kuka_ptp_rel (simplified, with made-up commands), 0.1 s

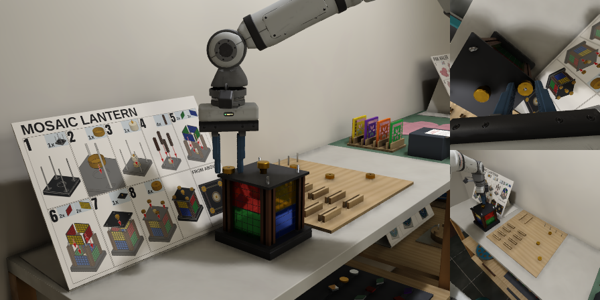R joints -30 47 69 0 63 84, 639 332 155, 0 0 -100, 81 59 1, 32. Torso joints 544. Camera 119 1107 423, 55 -80 -24, -83 -56 -2

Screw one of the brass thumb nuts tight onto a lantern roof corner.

PTP_REL {A1 -0.10, A2 0.08, A3 -0.18, A4 -0.17, A5 0.23, A6 -11.85}
